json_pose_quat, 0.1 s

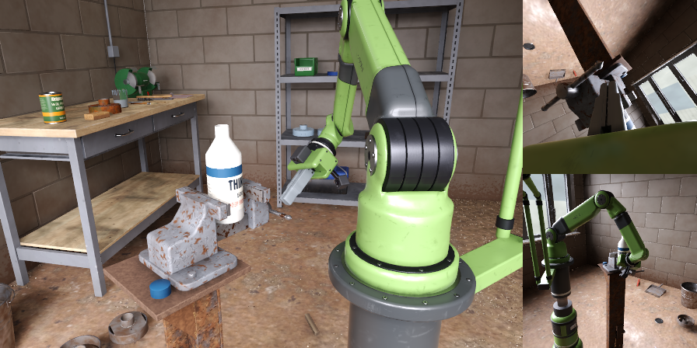R 343 -60 891, -15 78 -60, -95 4 30, 0. Camera -270 352 1193, 82 -49 -30, -52 -86 -3
{"arm": {"position": [0.343, -0.060, 0.891], "rotation": [0.212, -0.571, 0.690, 0.391], "gripper": 0.000}}

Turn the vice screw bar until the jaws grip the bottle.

{"arm": {"position": [0.343, -0.060, 0.890], "rotation": [0.211, -0.571, 0.691, 0.390]}}
